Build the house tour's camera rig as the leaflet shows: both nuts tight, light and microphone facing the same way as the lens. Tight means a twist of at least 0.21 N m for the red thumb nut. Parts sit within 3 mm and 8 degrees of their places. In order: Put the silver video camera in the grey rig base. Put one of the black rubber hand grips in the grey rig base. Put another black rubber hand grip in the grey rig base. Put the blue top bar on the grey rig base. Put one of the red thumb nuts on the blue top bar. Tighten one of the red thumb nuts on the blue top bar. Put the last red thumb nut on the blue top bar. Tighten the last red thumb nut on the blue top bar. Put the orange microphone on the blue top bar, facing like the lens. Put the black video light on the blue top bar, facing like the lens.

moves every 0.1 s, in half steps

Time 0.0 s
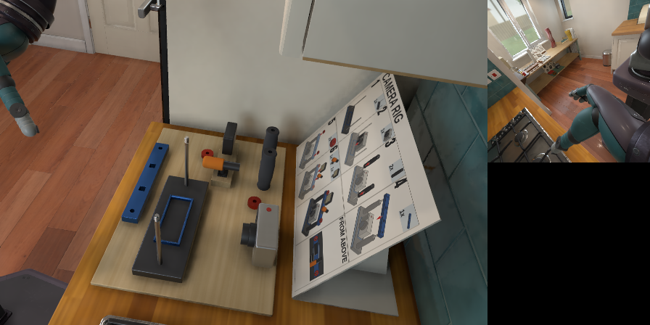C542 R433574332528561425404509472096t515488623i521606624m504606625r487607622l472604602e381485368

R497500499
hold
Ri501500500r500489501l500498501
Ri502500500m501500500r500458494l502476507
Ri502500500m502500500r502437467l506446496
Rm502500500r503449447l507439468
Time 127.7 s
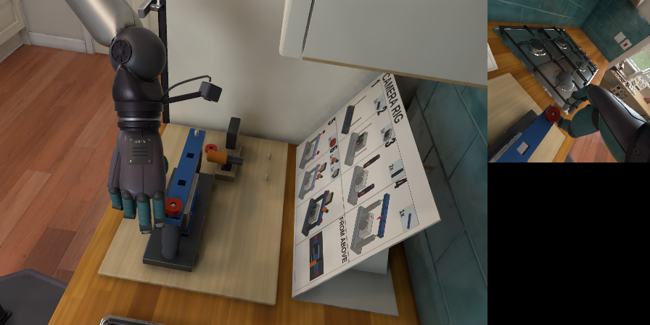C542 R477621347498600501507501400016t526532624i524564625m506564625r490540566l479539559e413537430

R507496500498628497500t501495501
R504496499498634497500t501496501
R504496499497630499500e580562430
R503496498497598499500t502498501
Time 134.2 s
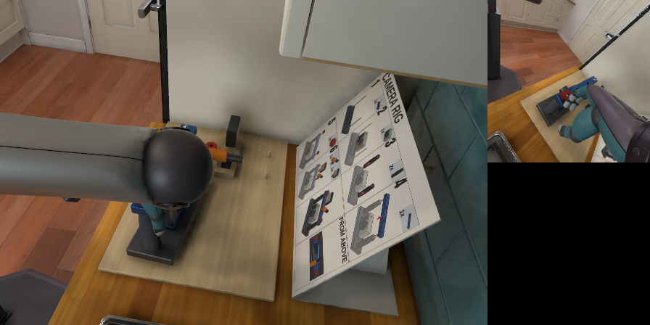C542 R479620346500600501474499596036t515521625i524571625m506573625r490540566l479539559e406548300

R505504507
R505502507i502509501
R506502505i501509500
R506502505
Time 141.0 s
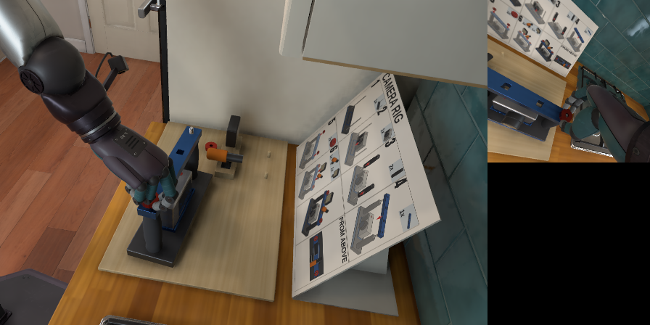C542 R474621355500600501593501464020t516529624i524565625m506565625r490542556l478542551e402494377

R495498496498564501500t500514496
R495498496498570501500m500491497
R496498498497580499500
R496496498497588499500m500492497
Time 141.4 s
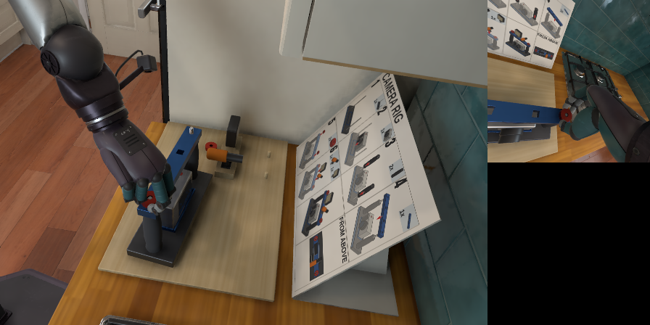C542 R474621355499600501578502438020t517529624i524565625m506564625r490542556l478542551e403505407

R497494499497592499500t498513496m500493497
R497494499497596499500
R497496499497602499500
R497496499497608499500e527666571
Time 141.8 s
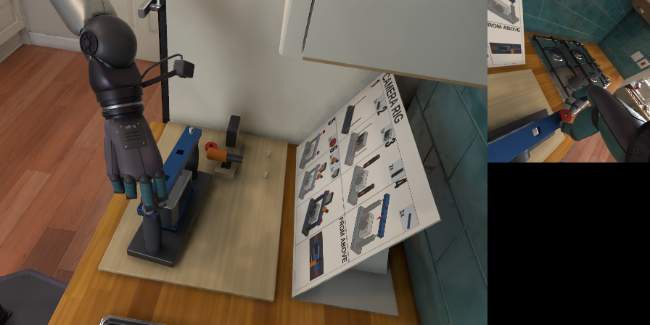C542 R474621355500600502534501406021t515528624i524564625m506564625r490542556l478542551e403531434

R496496498498616501500
R496496498498622501500
R495498496499628503500
R493496497498612504500t502515496i498494498e574562456
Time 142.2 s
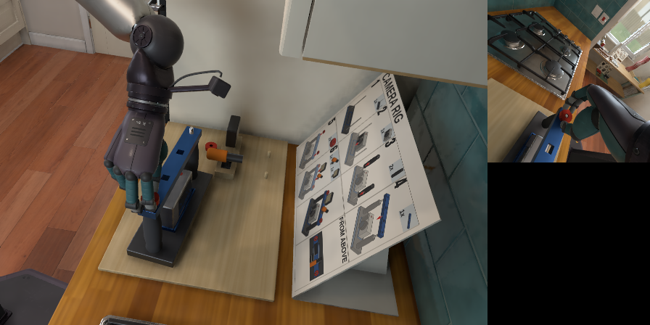C542 R474621355501600501474501404021t513528624i524564625m506564625r490542556l478542551e411549437

R493496497499576503500
R493496497499540503500
hold
Rt504515496
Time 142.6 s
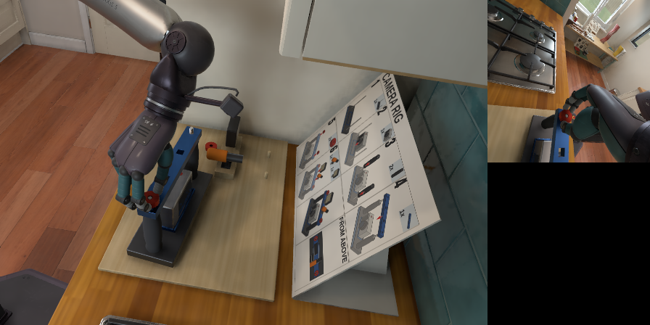C542 R474621355501600500444500417021t513528624i523564625m506564625r490542556l478542551e417554433

hold
hold
Rt501508498i499497499m500496498
Rt499500500i500499500m500501500
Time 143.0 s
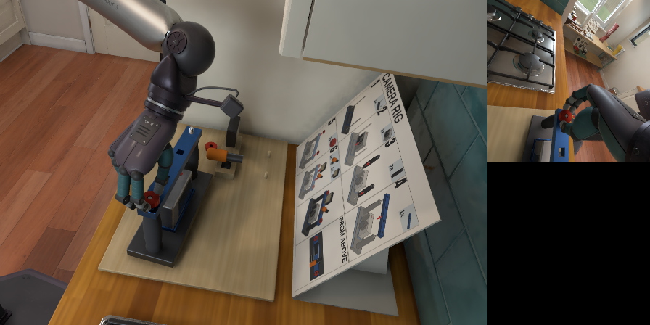C542 R474621355501600500443500418021t514528624i523564625m506564625r490542556l478542551e417554433

R494496499501498502500t499498500i500502500m500502500
R494496499501494502500t499496500i500504500m500505500
R497494499500484500500t500494500i500508500m500508500r500499502l500499501
R498490501500466500500t501494500r500497503l500499503
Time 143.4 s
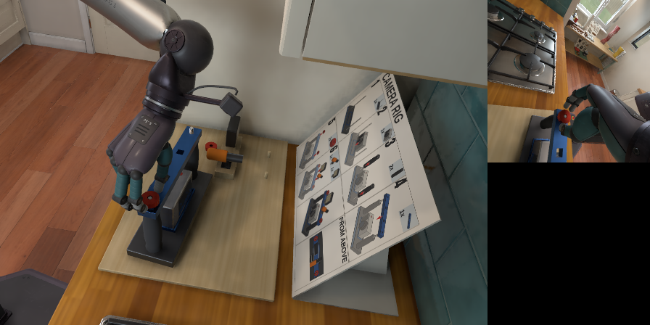C542 R474620355500600500445500416031t513523624i523569625m506569625r490542556l478541551e417554433

R498490501500436500500t501497500r500498506l500499503
R498492501500406500500r500499504l501499505e437456539
R497494499500390500500r500500503l500500503e431436533
R496496498499384498500r500500502l500500503
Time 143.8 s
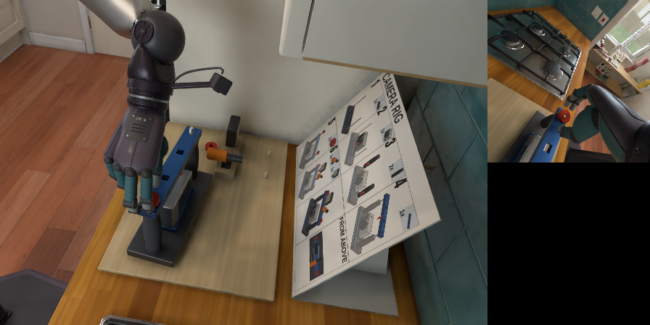C542 R474619355500600501490501401038t514520624i523573625m506573625r490540562l478540556e409548438

R496498498497386499500r500500502
R496498498496392498500r500500502l500500502
R494498499497398499500r500500502
R494500499499404498500r500500502l501499502
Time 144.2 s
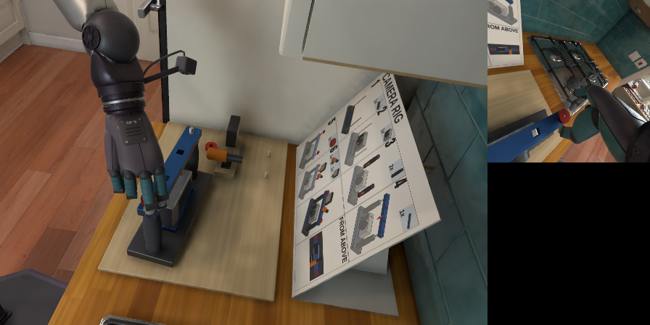C542 R474619355499600501539501408038t514520624i523573625m506573625r490540564l478540558e403529434

R494500499499410498500
R496500498499414498500
R497496499499422498500
R498492501501428497500
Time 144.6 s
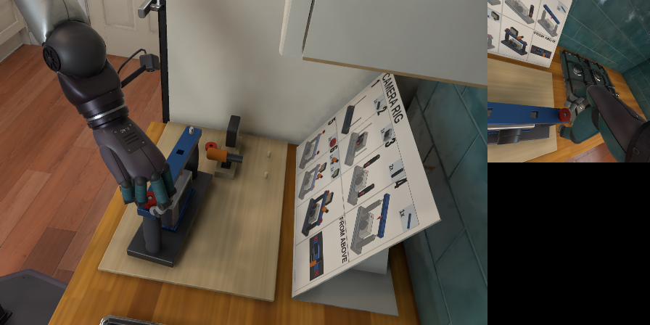C542 R473620355498600500579502439038t514520624i523573625m506573625r490540566l479539560e403505409

R501490502501434497500
R501490502499438496500
R500490500499440496500
R500492500501442497500
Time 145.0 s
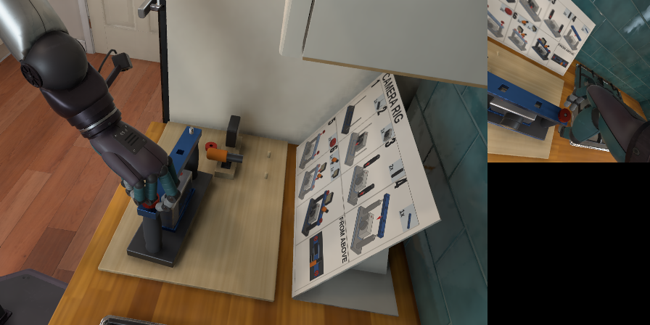C542 R473620355499600499595501468038t514520624i523573625m506573625r490540566l479539560e401494379

R500492500502440499500
R500494500502440499500
R499496498503436498500
R497498499503434498500
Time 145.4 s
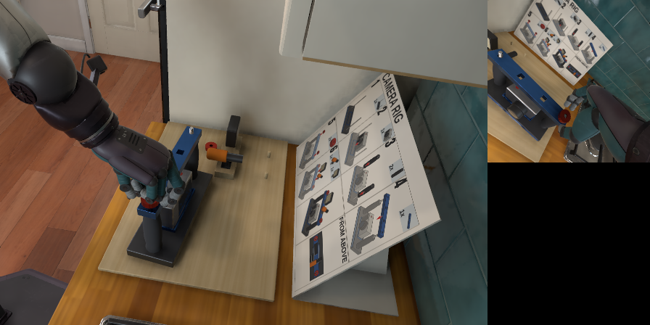C542 R474619355499600499600501500038t514520624i523573625m506573625r490540566l479539560e398493355

R496498498503428501500
R497498499503414501500
R499496498503398501500
R499496496503386498500e457640294
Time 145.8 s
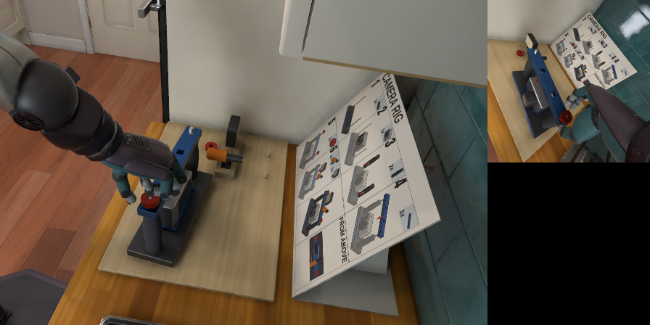C542 R474619356499600499590502544038t514520624i523573625m506573625r490540566l479539560e392502326

R500494493503378498500
R498494494503374498500
R498498497503372501500
R496500498503368501500
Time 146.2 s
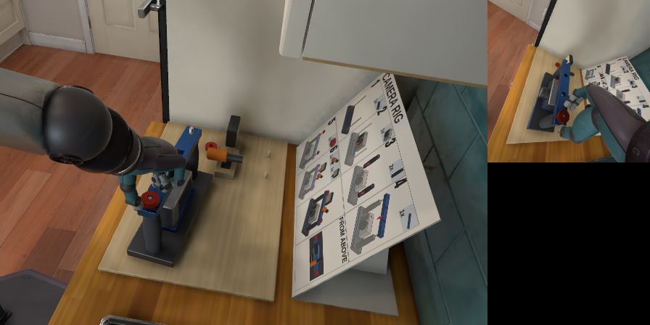C542 R474618355501600499545501589038t514520624i523573625m506573625r490540566l479539560e390524303

R496502501502364503500
R494504502502356503500
R495506503501356504500
R495510503501376504500
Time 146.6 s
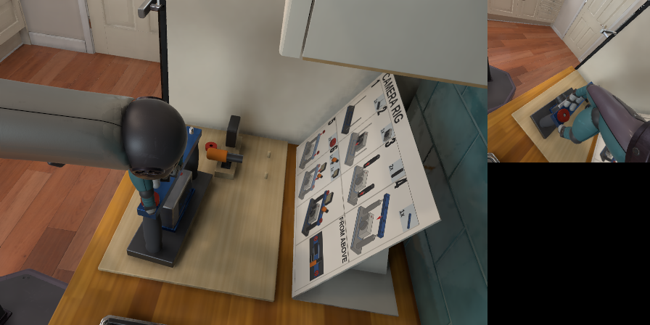C542 R474618355502600500473501596038t514520624i523573625m506573625r490540566l479539560e402539301

R493514505501406504500
R493514505501444504500
hold
R496504501499488503500
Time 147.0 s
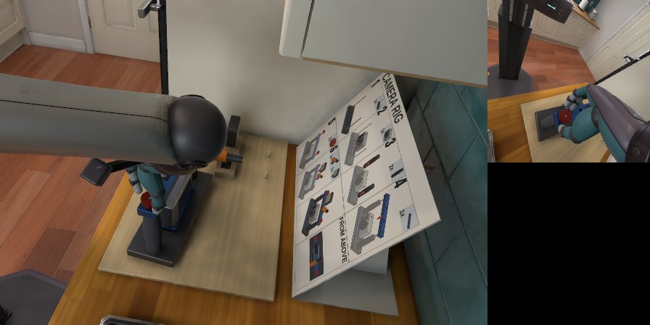C542 R474620355501600501444500583038t514520624i523573625m506573625r490540566l479539560e412545306

hold
hold
hold
Rt501506500i500495500m501494500
Rt501502500i500499500m500499500
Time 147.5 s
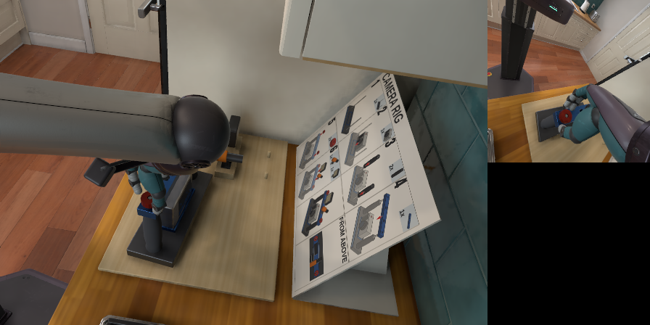C542 R474620355500600500443500582036t515521624i523572625m506572625r490540566l479539560e413545307

Rt501508499i500497500m500496499r500500499l500500499
Rt500504500i500496500m500495500r500500501l500499500
Rm500495500l500499500
Rt500497500i500496500m500496500r500500501l500500501
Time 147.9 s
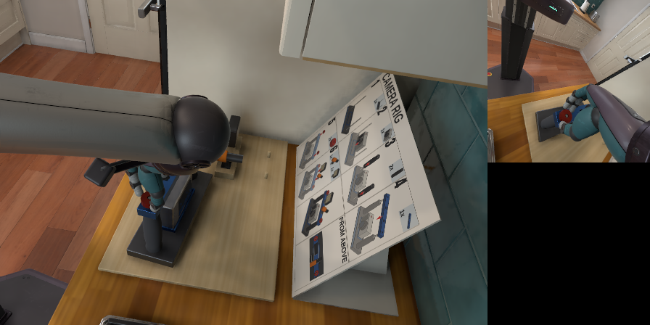C542 R474620355500600500443500582025t515526624i524567625m506567625r490540566l479539560e413545307

Ri500496500m500501500l500501500
Rt500506499i500498500m500497499r500500499
Rt501514498i499496499m500494498r500500497l501500497
Rt501520495i499493498m500490497l501500497
Ri499492497m500490496r500500497
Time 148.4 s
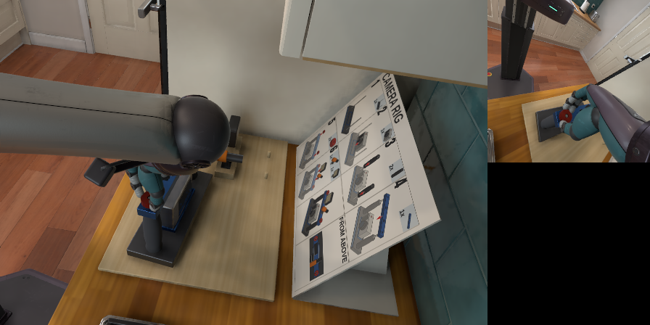C542 R474620355500600500443500582022t516528624i523565625m506566625r490540564l479539558e413545307

Rt501519494i499490497m499489496r500500497l501500497
Rr500500497
Rr500500497l500500498
Rr500500497l500500498
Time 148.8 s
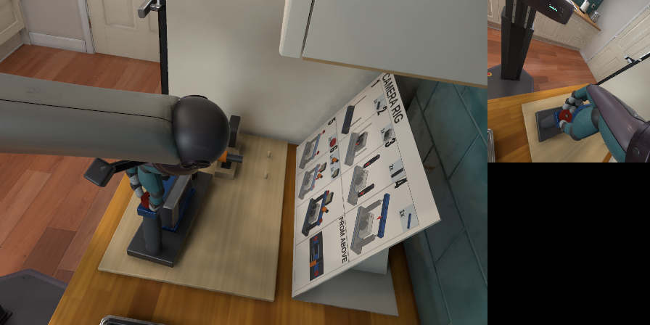C542 R474620355500600500443500582021t516529624i524564625m505565625r491539560l479539555e413545307

hold
Rr500501498l500501498
R497500502500506500500
R498500501500538500500
R498500501500574500500r499501499l500501499e443482464
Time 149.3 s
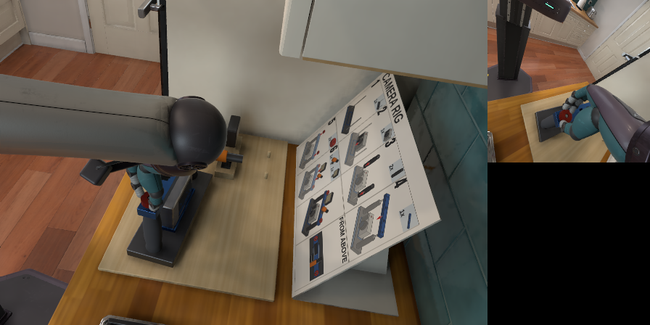C542 R474620355500600500450500587020t515529624i524564625m505565625r491540558l479540552e412544306

R497498499500602500500
R497498499500616500500
R498498501500618500500r500501499l500501499
R498498501502618499500t504517495i498493498m500491497
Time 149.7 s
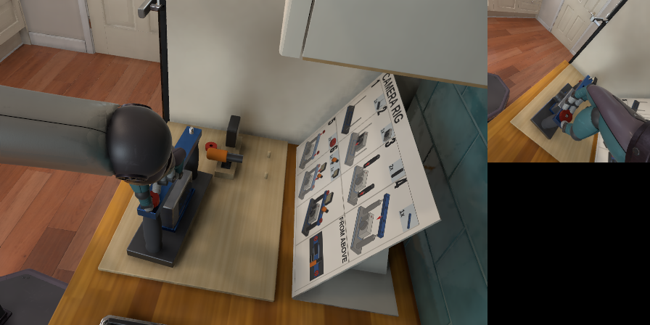C542 R474620355499600499499501600020t512529624i524563625m506565625r490541557l478541552e400538301

R500498500502614499500t505519494i498492497m500489496r500501499
R499498498501606497500t506519494r500502499
R499498498501578497500
Rt508519495i498493498
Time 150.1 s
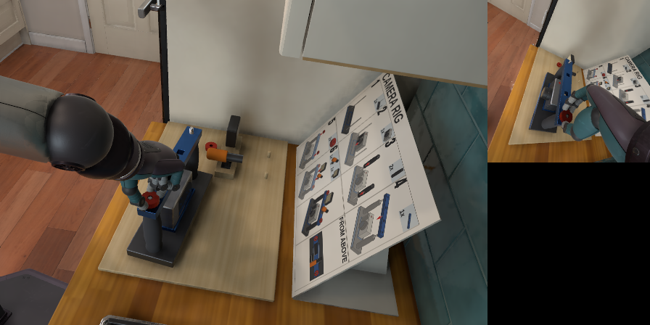C542 R473620355499600500555500584020t510529624i524563624m506566625r490543556l478542551e391526302

Rt510519494
hold
hold
R501498497500502500500t511519494
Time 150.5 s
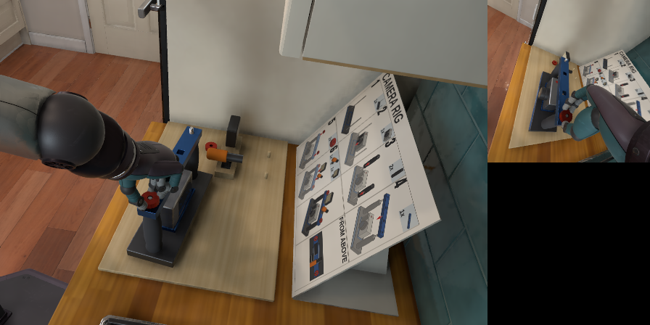C542 R474620355500600500559500581020t510529624i524563625m506566626r490543556l478542551e390523303

hold
hold
Rt509514496i498493498m500491496
R499498498499502498500t503505499i499498499m500497499
Rt499499500i500501500m500501500
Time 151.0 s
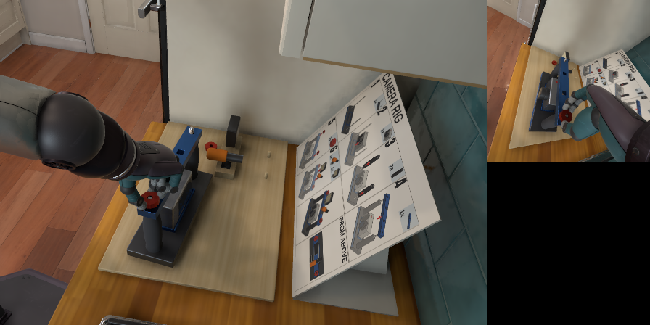C542 R474620355500600501559500580021t512529624i524564625m507566626r490543556l478542551e390523303

R499500498499506498500t499497500i500503500m500503500
R499500498500516500500t500495500i500505500m500505500
R500500500500532500500t502492500i499508500m500507499r500498504l501498502
R497500502500556500500t503494501i499508500m500505500l500499503
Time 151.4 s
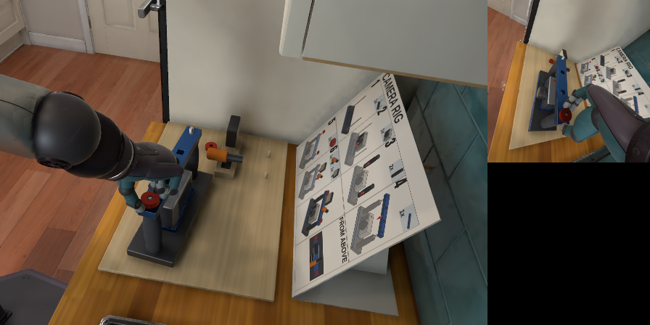C542 R474621355500600500565500576032t511524624i524570625m506571625r490543556l478542551e389521305

R498500504500578500500t503497500i500504500m500502500r500498507l501498506
R498500504498592501500r500500504l500499504
R497498502500596500500t502500500i500499500r500500502
R498496501499590498500r500500502l500500502
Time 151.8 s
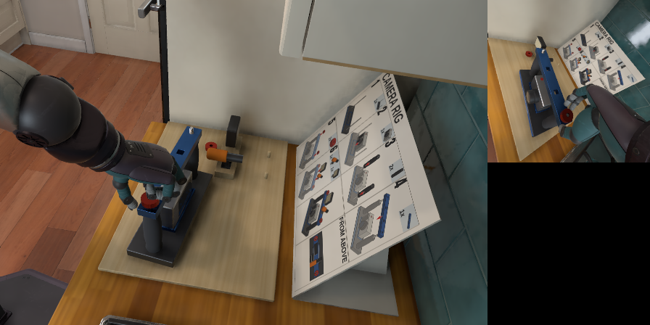C542 R474621356499600500591501542038t514521624i524574625m506574625r490541563l478540557e392506321

R499492498499580498500
R499492496498558497500
Rr500500502l500500501
Rl500500501
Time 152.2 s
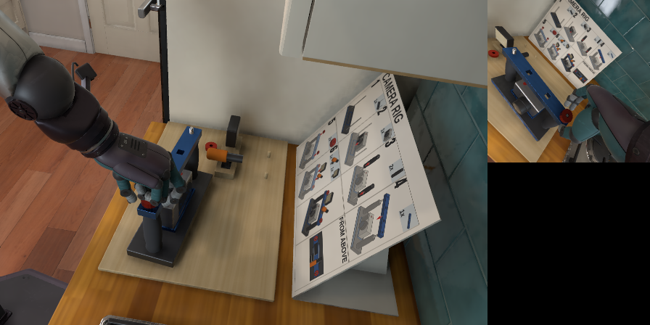C542 R474621356500600501600500508038t515520624i524574625m506574625r490541565l478540558e397496343

Rr500499501
Rr500499501
hold
Rt500505500i500496500m500495500
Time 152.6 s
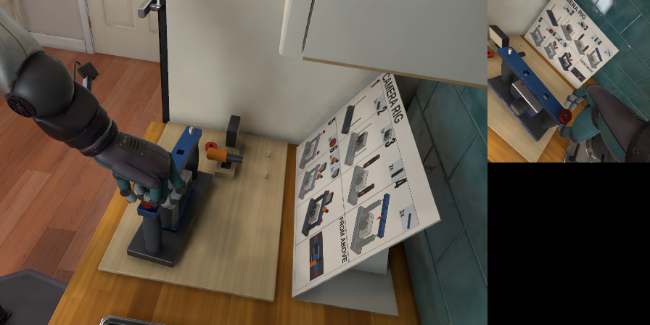C542 R474621355500600500600500506038t515520624i524574625m506574625r490540566l478540559e397496345

hold
Ri500496500m500495500
Rt500504500i500496500m500495500
Rt500504500i500496500m500495500
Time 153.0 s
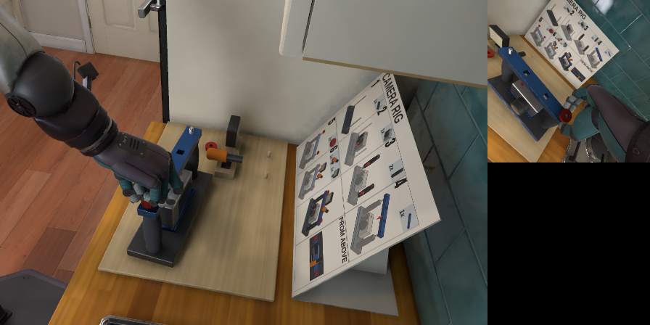C542 R474621355500600500600500506027t515525624i523569625m506567626r490540566l478540559e397496345

Ri500496500m500494500
Rt500501500i500496500m500500499
R497498499t500507498i500497499m500496498
Rt502522493i499491497m499489495r500500498l501500498
Rt504533487i498485495m499483493r500500497
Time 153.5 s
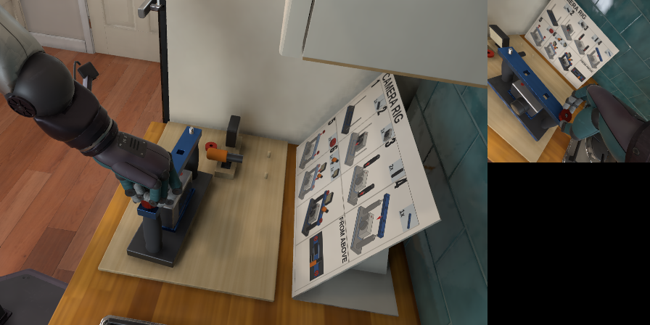C542 R474621355500600500600500506021t515529624i524565625m506565625r490540565l479540558e397496345

Rt503526490i498488496m499486494l501500497
Ri498488496m500486494r500500497
Rr500500497l500500498
Rt503529488i498486495m499484493r500500497l500500498
Rt503526490i498488496m499486494r500500497l500500498
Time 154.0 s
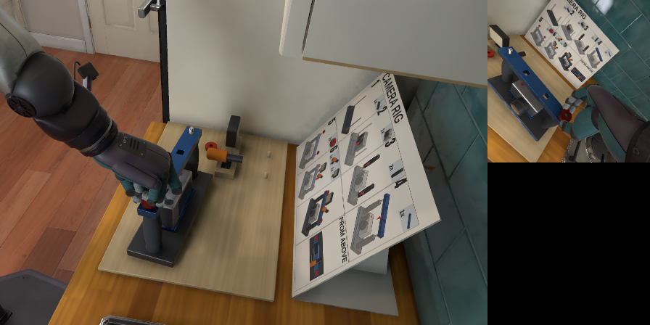C542 R474621355500600500600500506020t515530624i524565625m506564625r491540561l479540555e397496345

Rr500500497l500501498
Rl500501498
hold
Rr499501498l500501498
hold
R499496498
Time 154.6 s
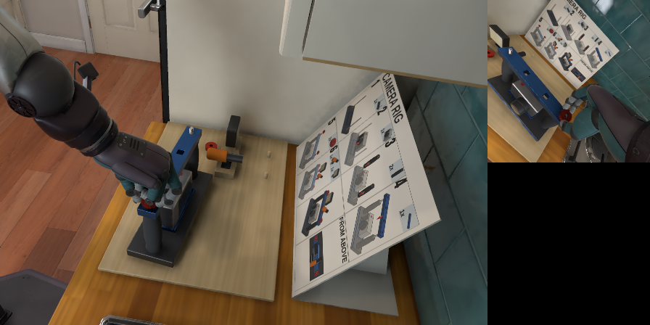C542 R474621355500600500600500506020t515530624i524565625m506564625r490540557l479541552e397496345

Rr500502499
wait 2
R497498499500512500500
R498498497500524500500
R496496498500534500500t503528489i498487496m499486494r500501500
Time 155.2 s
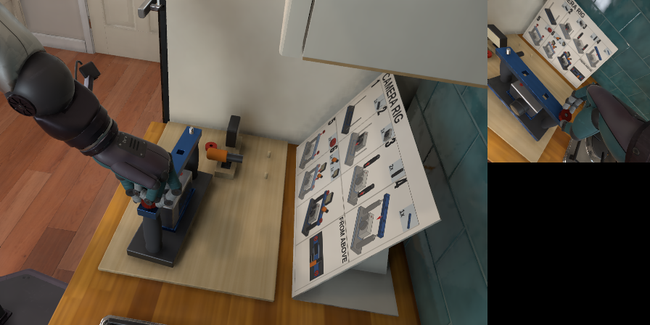C542 R474621355500600500600500502020t515530624i524565625m506564625r490542556l478542551e398495348

R498496497500538500500t504531487i497485495m499484493
R498496497500540500500t506534485i497483494m499482492
R497496495500540500500t508536484i497483494m499480491
R495496493500540500500
